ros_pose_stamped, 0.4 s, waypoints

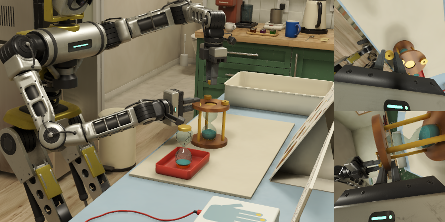R 502 130 939, 31 95 0, 0 0 -100, 12. L 498 237 997, -1 0 -100, 85 -53 0, 23. Base. Camera 1401 -1405 1451, -53 80 -29, 83 56 3
right_pose: {position: {x: 0.5020, y: 0.1303, z: 0.9394}, orientation: {x: -0.699, y: 0.110, z: -0.110, w: 0.698}}
right_gripper: {position: 0.0117}
left_pose: {position: {x: 0.4979, y: 0.2369, z: 0.9970}, orientation: {x: -0.875, y: -0.484, z: 0.003, w: 0.000}}
left_gripper: {position: 0.0234}
base: {forward: 0.0000, left: 0.0000, turn_left: 0.000}

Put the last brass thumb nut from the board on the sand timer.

right_pose: {position: {x: 0.5019, y: 0.1300, z: 0.9399}, orientation: {x: -0.699, y: 0.112, z: -0.111, w: 0.698}}
right_gripper: {position: 0.0001}
left_pose: {position: {x: 0.5267, y: 0.1423, z: 0.9977}, orientation: {x: -0.667, y: -0.745, z: 0.002, w: 0.000}}
left_gripper: {position: 0.0000}
base: {forward: 0.0002, left: -0.0001, turn_left: 0.000}
